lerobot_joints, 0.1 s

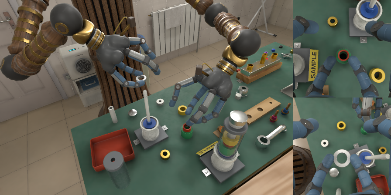R joints 41 50 -69 116 72 -82 116, 631 33 246, 12 66 -74, 61 -64 -48, 86, tips 0 -70 179, 66 0 179, 0 36 179, -36 -1 179. L joints 49 54 -73 85 86 -74 81, 772 147 124, 12 -67 -73, -60 -63 48, 82, tips 0 70 179, 70 0 179, 0 -32 179, -32 0 179. Torso joints 397. Base. Camera 1146 -83 601, -73 16 -67, 30 95 -10
{"right_j1.pos": 40.8, "right_j2.pos": 49.5, "right_j3.pos": -68.5, "right_j4.pos": 116.2, "right_j5.pos": 71.9, "right_j6.pos": -82.5, "right_j7.pos": 115.8, "right_grip.pos": 44, "right_thumb_x.pos": 0.0, "right_thumb_y.pos": -69.8, "right_thumb_z.pos": 178.6, "right_index_x.pos": 66.0, "right_index_y.pos": -0.2, "right_index_z.pos": 179.5, "right_middle_x.pos": 0.3, "right_middle_y.pos": 36.0, "right_middle_z.pos": 179.3, "right_ring_x.pos": -35.7, "right_ring_y.pos": -1.3, "right_ring_z.pos": 179.4, "left_j1.pos": 48.7, "left_j2.pos": 54.4, "left_j3.pos": -73.1, "left_j4.pos": 85.1, "left_j5.pos": 86.5, "left_j6.pos": -74.4, "left_j7.pos": 80.6, "left_grip.pos": 42, "left_thumb_x.pos": 0.0, "left_thumb_y.pos": 69.8, "left_thumb_z.pos": 179.3, "left_index_x.pos": 69.8, "left_index_y.pos": 0.3, "left_index_z.pos": 178.7, "left_middle_x.pos": 0.3, "left_middle_y.pos": -31.9, "left_middle_z.pos": 178.7, "left_ring_x.pos": -32.4, "left_ring_y.pos": 0.3, "left_ring_z.pos": 178.9, "t1.pos": 396.5, "forward.pos": 0.0, "left.pos": 0.0, "turn_left.pos": 0.0}

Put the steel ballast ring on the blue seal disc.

{"right_j1.pos": 39.1, "right_j2.pos": 53.2, "right_j3.pos": -65.0, "right_j4.pos": 111.4, "right_j5.pos": 75.8, "right_j6.pos": -82.9, "right_j7.pos": 113.4, "right_grip.pos": 36, "right_thumb_x.pos": 0.0, "right_thumb_y.pos": -69.6, "right_thumb_z.pos": 178.4, "right_index_x.pos": 65.8, "right_index_y.pos": -0.2, "right_index_z.pos": 179.6, "right_middle_x.pos": -2.8, "right_middle_y.pos": 30.6, "right_middle_z.pos": 177.5, "right_ring_x.pos": -30.6, "right_ring_y.pos": 1.7, "right_ring_z.pos": 177.5, "left_j1.pos": 49.3, "left_j2.pos": 53.1, "left_j3.pos": -74.2, "left_j4.pos": 84.6, "left_j5.pos": 85.4, "left_j6.pos": -73.7, "left_j7.pos": 79.3, "left_grip.pos": 42, "left_thumb_x.pos": 0.0, "left_thumb_y.pos": 69.6, "left_thumb_z.pos": 179.3, "left_index_x.pos": 69.5, "left_index_y.pos": 0.3, "left_index_z.pos": 178.7, "left_middle_x.pos": 0.3, "left_middle_y.pos": -32.5, "left_middle_z.pos": 179.1, "left_ring_x.pos": -32.8, "left_ring_y.pos": 0.3, "left_ring_z.pos": 179.0, "t1.pos": 396.9, "forward.pos": 0.0, "left.pos": 0.0, "turn_left.pos": 0.0}
